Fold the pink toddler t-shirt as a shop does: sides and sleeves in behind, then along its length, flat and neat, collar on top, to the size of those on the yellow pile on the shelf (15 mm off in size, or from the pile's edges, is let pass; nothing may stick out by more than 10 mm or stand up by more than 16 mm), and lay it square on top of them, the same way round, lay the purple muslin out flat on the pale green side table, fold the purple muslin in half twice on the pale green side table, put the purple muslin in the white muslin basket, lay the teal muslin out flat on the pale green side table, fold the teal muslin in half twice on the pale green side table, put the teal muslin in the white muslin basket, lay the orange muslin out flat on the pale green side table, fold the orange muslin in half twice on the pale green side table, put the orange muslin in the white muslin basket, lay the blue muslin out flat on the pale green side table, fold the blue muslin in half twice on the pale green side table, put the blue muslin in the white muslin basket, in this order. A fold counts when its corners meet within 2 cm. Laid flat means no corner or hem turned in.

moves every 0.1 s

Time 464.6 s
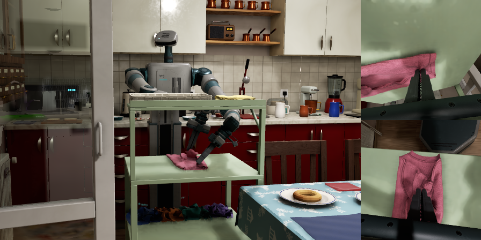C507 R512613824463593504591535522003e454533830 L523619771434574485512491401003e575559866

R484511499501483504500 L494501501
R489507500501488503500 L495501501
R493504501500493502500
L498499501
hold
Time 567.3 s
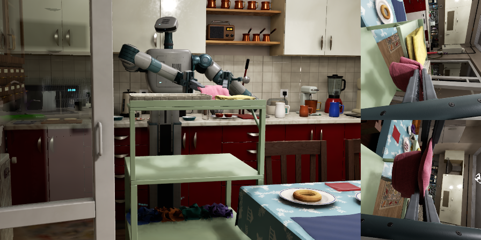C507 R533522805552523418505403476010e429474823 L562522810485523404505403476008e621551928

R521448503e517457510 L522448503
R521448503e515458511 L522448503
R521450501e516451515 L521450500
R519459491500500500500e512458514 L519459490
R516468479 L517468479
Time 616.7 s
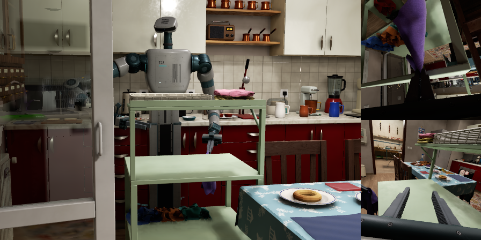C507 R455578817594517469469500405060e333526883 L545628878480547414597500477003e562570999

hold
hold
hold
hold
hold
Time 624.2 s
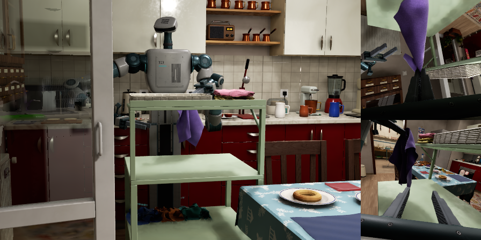C507 R455578817594517469469500405060e333526884 L513538824437538432573500432003e555585913

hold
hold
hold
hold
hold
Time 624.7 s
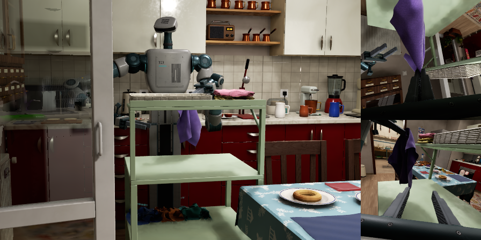C507 R455578817594517469469500405060e333526884 L513538824437538432573500432003e555585913

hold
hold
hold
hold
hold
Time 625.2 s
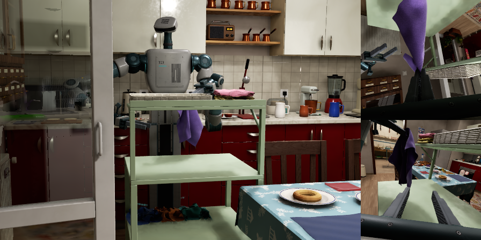C507 R455578817594517469469500405060e333526884 L513538824437538432573500432003e555585913

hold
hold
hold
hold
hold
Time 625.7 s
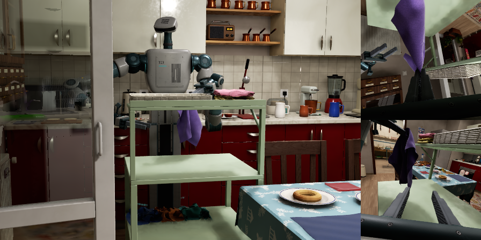C507 R455578817594517469469500405060e333526884 L513538824437538432573500432003e555585913

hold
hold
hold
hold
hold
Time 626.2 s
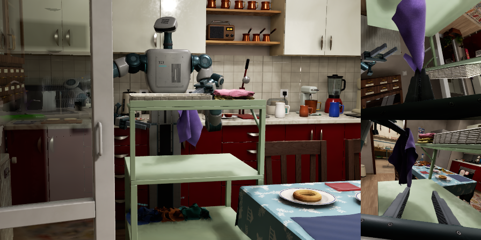C507 R455578817594517469469500405060e333526884 L513538824437538432573500432003e555585913

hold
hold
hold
R511506501500497497490
R521513500499494495500
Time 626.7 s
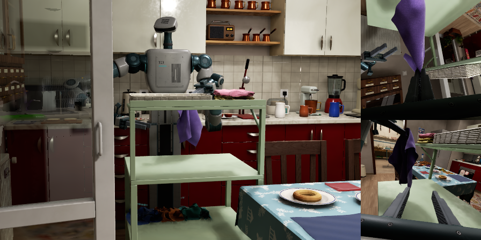C507 R456578817594517470469500405051e333527883 L513538824437538432573500432003e555585913

R530520499498491493500
R533521498498490492500
R533522498498490492500e536530474
R533521499498490492500
R532519499498490493500
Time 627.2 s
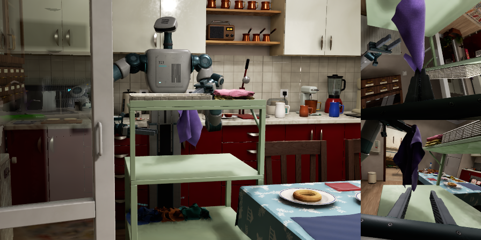C507 R468587816598505482482500402050e346539874 L513538823437538432573500432003e555585913

R531518501499491493500
R530516501499492493500
R529515501500492492500
R530514501499492492500
R528514501499492492500
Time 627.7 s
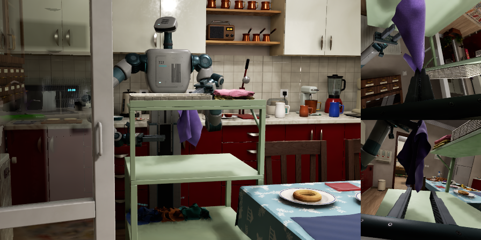C507 R480594815600494495495500400050e361550867 L513538824437538432573500432003e555585913

R521509501
R512505502
hold
R501500502500500500500
R500499501
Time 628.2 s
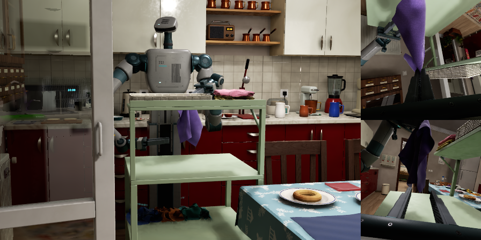C507 R485596816599489499499500400050e369554865 L513538824436537432573500432003e555585913

hold
hold
R501499501
hold
hold
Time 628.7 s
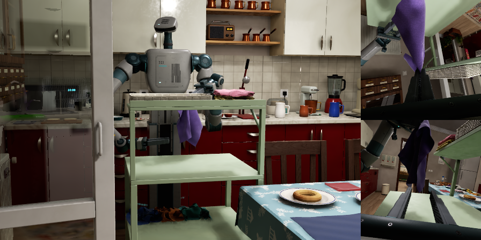C507 R485596815599489499499500400050e369554865 L513538824437538432573500432003e555585913

hold
hold
hold
hold
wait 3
R509499501
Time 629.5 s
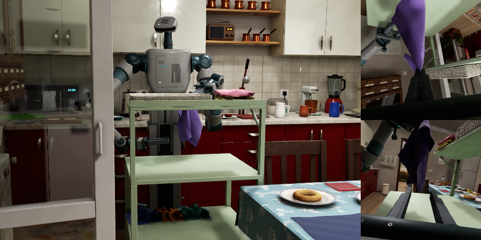C507 R485597815599489499499500400050e369554865 L513538824437538432573500432003e555585913

R518498501500501499500
R525498501e515507495
R528498501500502499500e516508496
R528498501500502499500e517508496
R528498501500502499500e517509497
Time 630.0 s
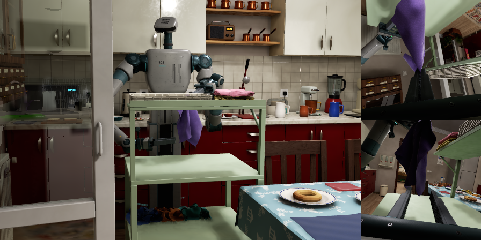C507 R495596815599488498498500400050e374557864 L513538823437538432573500432003e555585913

R528497501500502499500e518509498
R528498501500502499500e518509498
R528497501500502499500
R527498501500502499500
R519498501
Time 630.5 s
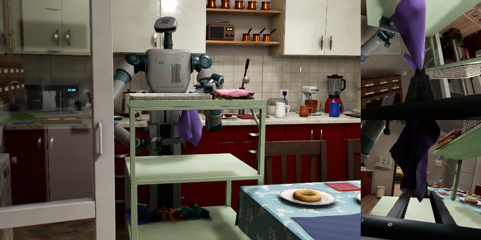C507 R506596815599486495495500400050e381561863 L513538824437538432573500432003e555585913

hold
hold
hold
hold
R501499502500500500492
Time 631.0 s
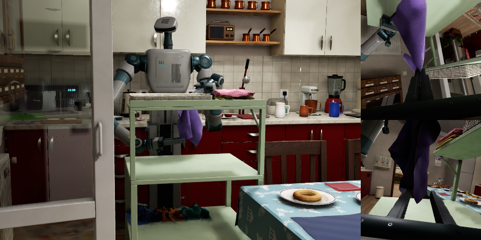C507 R507596815599486495495500400050e382562863 L513538824437538432573500432003e555585913

hold
R501499501500500500492
R500499501
R500499501500500500492
hold
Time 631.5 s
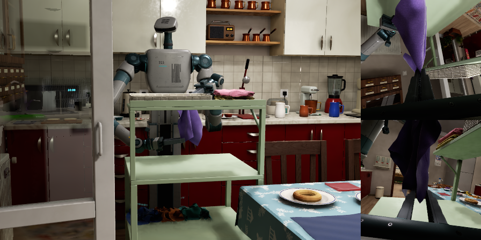C507 R507596815599486495495501400027e382562864 L513538824437538432573500432003e555585913

R500499501500500500492
hold
R500499501500500500492
hold
R500499501499500500495
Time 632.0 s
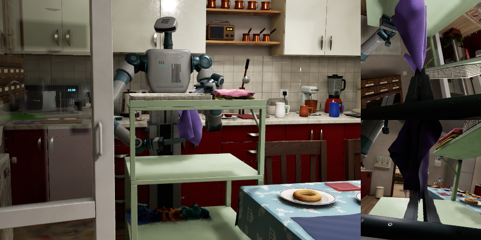C507 R507596815599486495495501400003e382562864 L513538824437538432573500432003e555585913

hold
R500499501500500500497
hold
hold
hold
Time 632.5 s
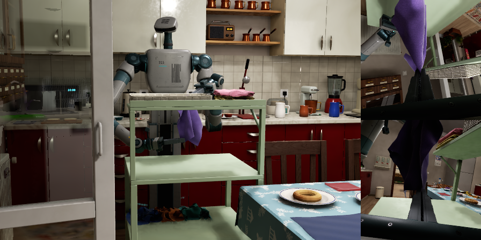C507 R507596815599486495495501400002e382562864 L513538824437538432573500432003e555585913

hold
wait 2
R493491500499499506500 L505500502499501500500
R486483499499498511500 L510500502499502501500
R479476498499497516500 L514501502499503501500
R477474498500496518500 L516501503499503501500
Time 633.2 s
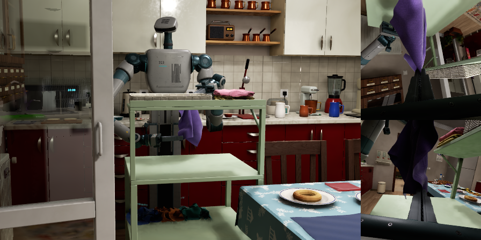C507 R504592815600495496496500400002e375555861 L515538824435537433572500430003e557585914

R476474498500496518500 L516501503499502501500
R476473497500496518500 L516501503499502501500
R476473497500496518500 L516501502498502501500
R477472498500496518500e481426472 L515502502498503501500
R479471499500496519500e487420471 L514505503498503502500
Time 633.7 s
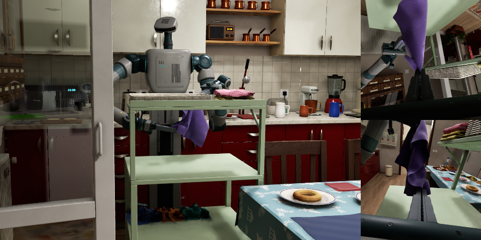C507 R494581813598520501501500400002e362530851 L521539824433535435569500428003e562585917

R481469500499496520500e491419474 L513508503498503502500
R483468500499495521500e496419477 L512511503498503502500
R484467500498495522500e503420479 L511512503498503502500
R485466500499495522500e507417482 L510513504498503502500
R485466500498496522500e513417485 L510513504498503503500
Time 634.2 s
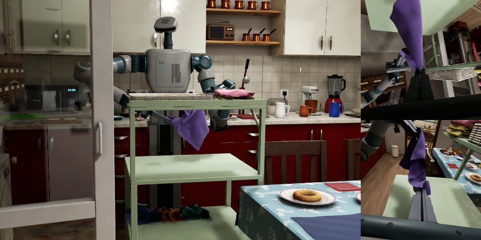C507 R487569813589546505507499400002e360498843 L526543825429531437566500425003e565586923

R485466500499496522500e519413487 L510513503498503503500
R486467500498496522500e527413489 L510513503498503503500
R491467500498496522500e532416492 L507513502498503502500
R497467502498496522500e538421494 L504515501498503502500
R501468504498497522500e543428496 L502516501498503502500
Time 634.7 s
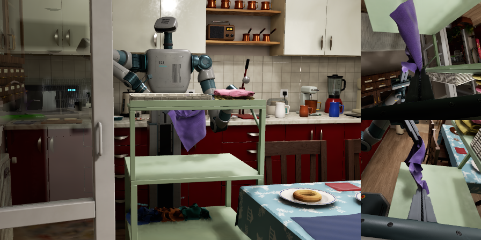C507 R482556813571569508511500401002e369464839 L529549825425527439563500422003e565588928

R503468504497497522500e544434499 L501517500498503502500
R504468504497497521500e543441502 L501517500498503502500
R504468504497497521500e542449504 L501517500498503502500
R503469504497498521500e540456505 L501516500498502503500
R504469504496498521500e539462505 L500516500498503503500
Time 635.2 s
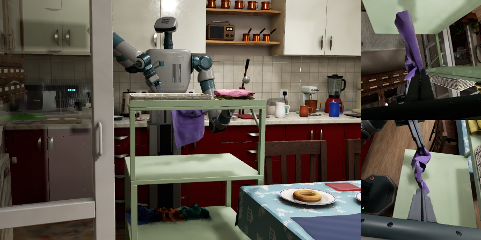C507 R484543814548587507515500401002e385440840 L529556825422523442559500420003e563589932

R506470504496498521500e541467504 L498517500498503503500
R510471505496498520500e545472502 L495517499498504503500
R513473506496498520500e548477501 L493517499498504503500
R515473507496498520500e550480501 L492517498498504503500
R515474507496498521500e554480503 L493517498498504503500
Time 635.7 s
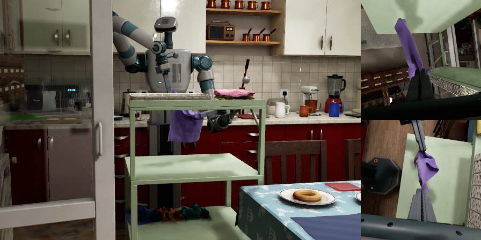C507 R488532815522598503518499402002e402428842 L527563824418517446555500417003e560590934

R514474507496498520500e555480507 L493516499498504503500
R510481506497498514500e542485506 L495511500
hold
hold
L498500500
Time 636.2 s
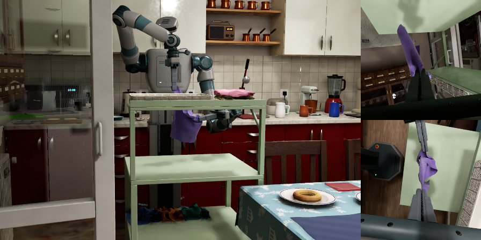C507 R492525817503600500520499402002e417422844 L526568824416514448552500415003e558590934

R498499501500500500500
hold
R500498501
hold
hold
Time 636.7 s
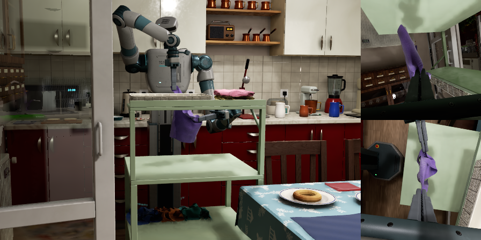C507 R492525817503600500520500402002e417422844 L526568823416514448552500415003e558590934

hold
R499499501
hold
hold
hold
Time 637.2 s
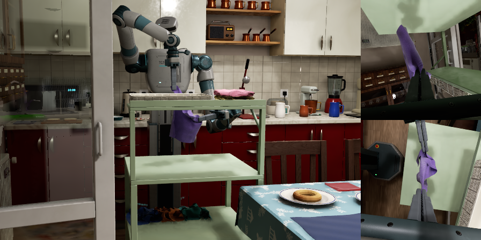C507 R491525817503600500520500402002e417422844 L525568823416514448552500415003e558590934

hold
hold
hold
hold
hold
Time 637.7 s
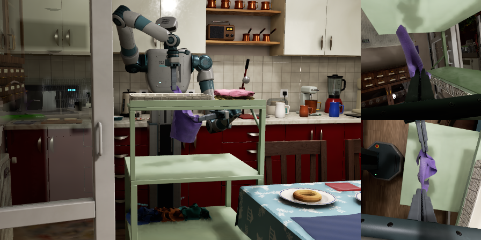C507 R491525817503600500520500402002e417422844 L525568823416514448552500415003e558590934

hold
hold
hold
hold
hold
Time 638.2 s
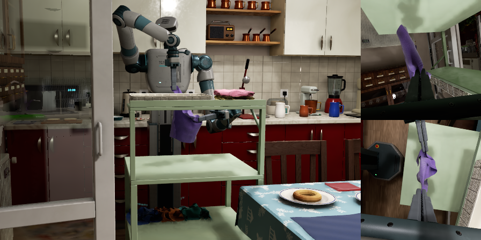C507 R491525817503600500520500402002e417422844 L526568823416514448552500415003e558590934

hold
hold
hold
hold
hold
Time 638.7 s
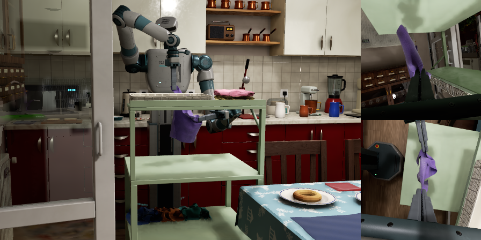C507 R491525817503600500520500402002e417422844 L526568823416514448552500415003e558590934

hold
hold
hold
L492506500499501501500
L485512498
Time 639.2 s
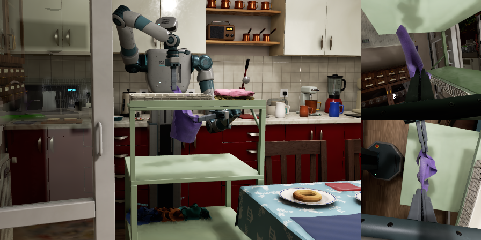C507 R492525817503600500520500402002e417422844 L525569823415513449552500414003e558590934

L479518497498502502500
L477520496499502502500
L476521496499502502500
L477520497499501502500
L484514498
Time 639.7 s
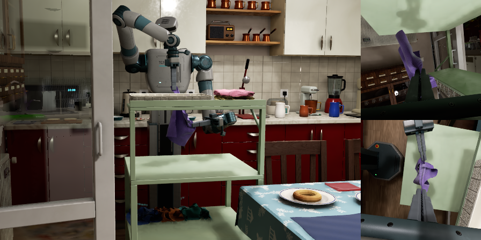C507 R491525817503600500520500402002e417422844 L516577821414509450550500413003e552591934

L491508500
hold
hold
hold
hold
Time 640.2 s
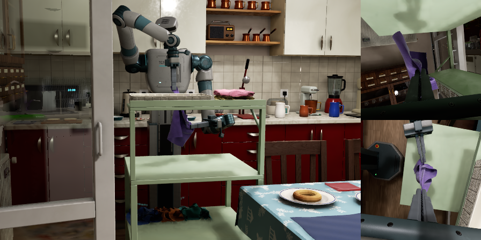C507 R491525817503600500520500402002e417422844 L514578821414509450550500413003e550592935

L503501502500501500540
L505502503499501501540
L508503504499501501540
L507502504499500501515
L505501503
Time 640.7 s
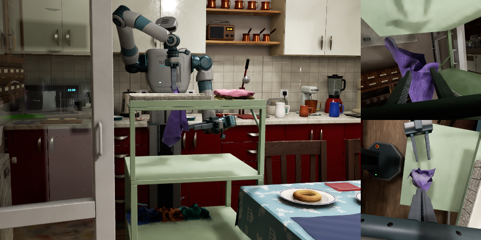C507 R491525817503600500520500402002e417422844 L516579822413507451549500413050e551592935

L504500503500500501500
L509499506499500501500
L517499510499500502500
L523499513498500502500
L526499515499500503500
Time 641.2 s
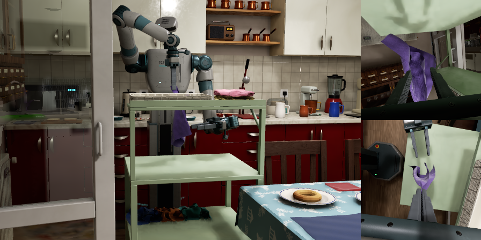C507 R491525817503600500520500402002e417422844 L522579825413505451549500413050e553592937

L526499516498500503500
L526499516498500503500
L526499515e510500506
L525499514499500502500e510499505
L517499511499500502500
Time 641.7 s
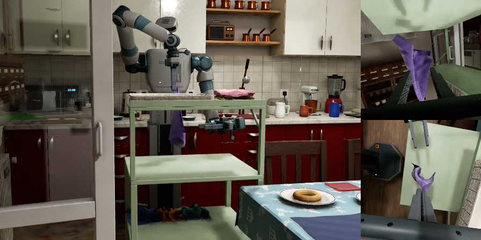C507 R491525817503600500520500402002e417422844 L533579831413501451549500413050e558592941

hold
hold
hold
L500499501
hold
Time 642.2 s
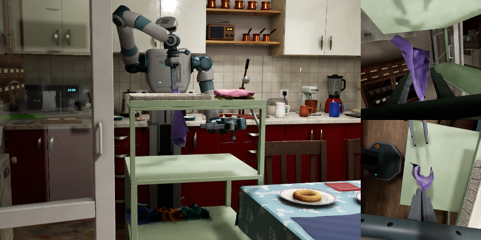C507 R491525817503600500520500402002e417422844 L534579832413500451549500413050e558592942

hold
hold
hold
hold
hold
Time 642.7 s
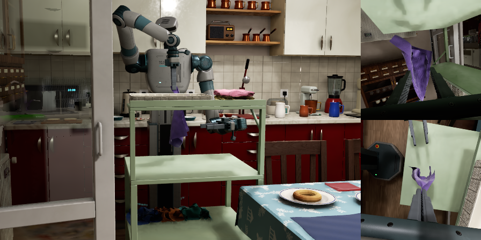C507 R492525817503600500520500402002e417422844 L534579832413500451549500413050e559591942

hold
hold
hold
hold
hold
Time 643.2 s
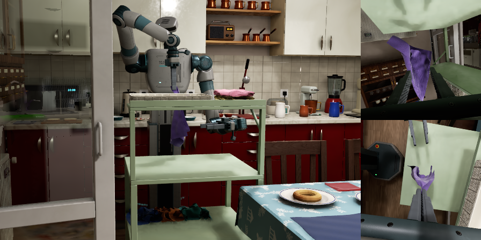C507 R492525817503600500520500402002e417422844 L534579832413500451549500413050e559591942

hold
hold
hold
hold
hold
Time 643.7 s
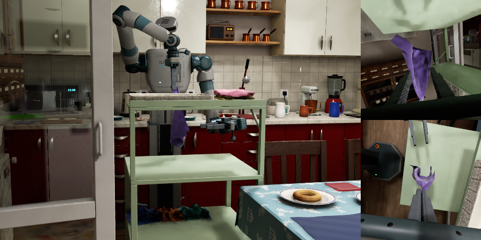C507 R492525817503600500520500402002e417422844 L534579832413500451549500413050e559591942

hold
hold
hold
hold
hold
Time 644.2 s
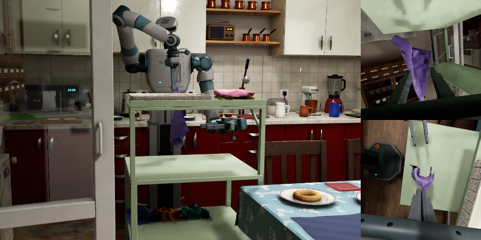C507 R492525817503600500520500402002e417422844 L534579832413500451549500413050e559591942

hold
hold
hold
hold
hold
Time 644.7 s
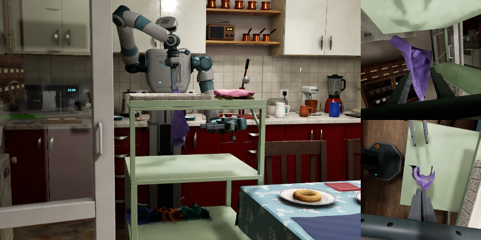C507 R492525817503600500520500402002e417422844 L534579832413500451549500413050e559591942

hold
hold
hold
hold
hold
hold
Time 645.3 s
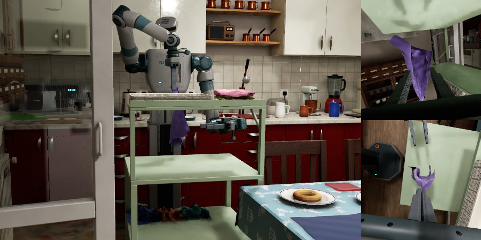C507 R492525817503600500520500402002e417422844 L534579832413500451549500413050e559591942

L493500492499502501492
L486500483499503502500
L480500475498505504492
L478500472498505504500
L478500472498505504492
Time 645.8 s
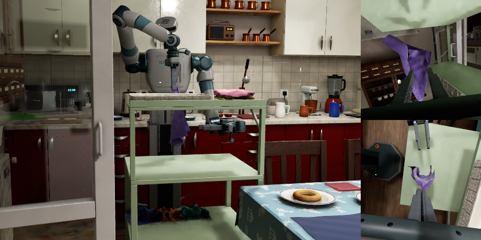C507 R492525817503600500520499402002e417422844 L529580825411496455545500411036e557591934

L478500473498504504500
L478499473498504504500
L479499474498504503500
L484499481
hold
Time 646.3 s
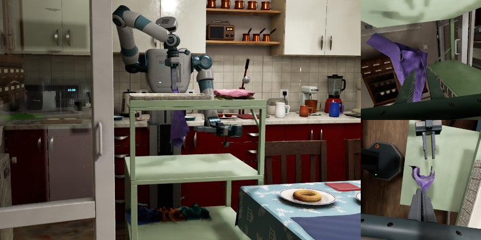C507 R491525817503600500520499402002e417422844 L521580814409490460540500408028e554588921

L497500497500500500497
L499499501500500500497
hold
hold
hold
hold
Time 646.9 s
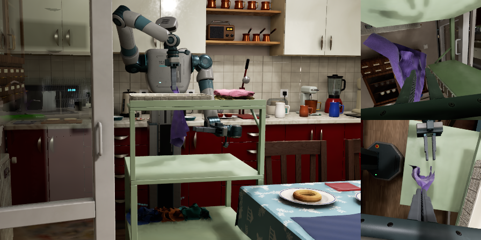C507 R491525817503600500520500402002e417422844 L520580813409490461540500408025e554588921

hold
L493499499
L487499496
L481498494500501500500
L480498493
L479498493500501500500
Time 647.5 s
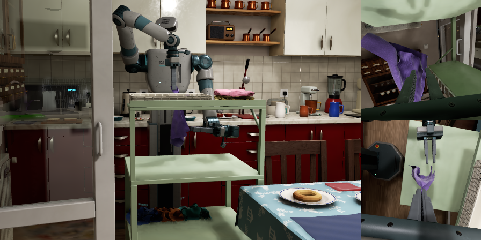C507 R491525817503600500520500402002e417422844 L516580811408490461539500408025e551587919

L479499494500501500500
L479498494500502500500
L480498494
L486498496
hold
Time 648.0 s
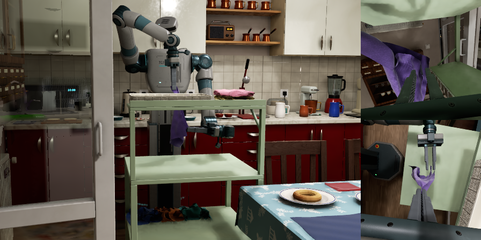C507 R491525817503600500520500402002e417422844 L508579809408490463537500407025e548587916

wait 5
L499499501
hold
hold
L499499501500500500492
hold
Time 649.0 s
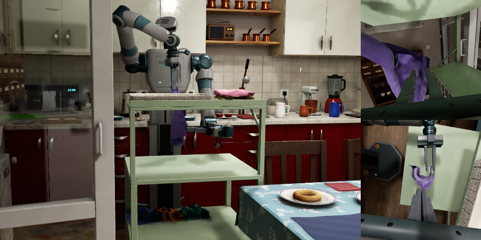C507 R491525817503600500520500402002e417422844 L507579808408490463537500407017e547587916

hold
L500499501499500500492
hold
L500499501500500500497
hold
